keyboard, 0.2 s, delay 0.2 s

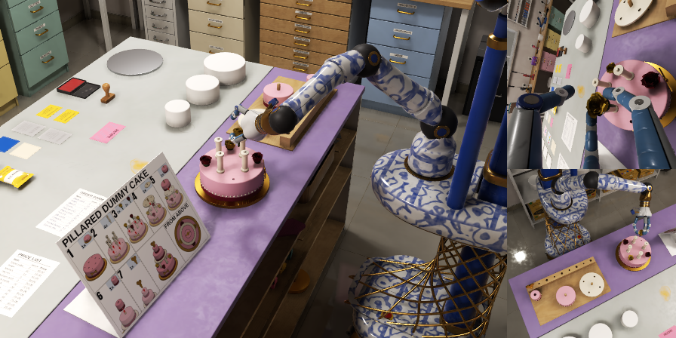R -42 999 1520, -49 55 67, 33 83 -45, 44, tips 0 -37 147, 24 14 148, -22 12 147. Base. Camera 1245, 0 60 80, 100 0 0

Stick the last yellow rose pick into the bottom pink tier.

> a4 f29 s7 x16
